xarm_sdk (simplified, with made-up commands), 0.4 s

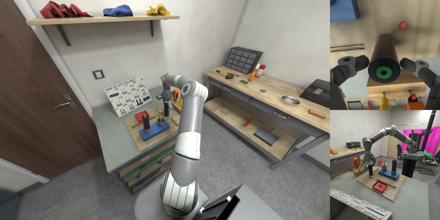R 632 -377 974, 0 0 -100, 98 -22 0, 55, tips 0 -41 164, 30 125 157, 0 38 165, -30 125 157. Camera 7 107 1658, 59 -44 -68, -60 -80 0
arm.set_servo_cartesian([631.8, -376.8, 974.1, -179.8, 0.2, 77.5])
arm.set_gripper_position(307)
arm.move_thumb(0.0, -40.7, 163.6)
arm.move_index(30.3, 124.6, 156.9)
arm.move_middle(0.0, 37.6, 165.3)
arm.move_ring(-30.3, 124.9, 156.7)

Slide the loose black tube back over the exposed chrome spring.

arm.set_servo_cartesian([631.9, -376.7, 974.2, -179.8, 0.2, 77.5])
arm.set_gripper_position(171)
arm.move_thumb(0.0, -33.6, 161.2)
arm.move_index(30.3, 121.2, 159.9)
arm.move_middle(0.0, 25.9, 159.6)
arm.move_ring(-30.3, 121.4, 159.7)
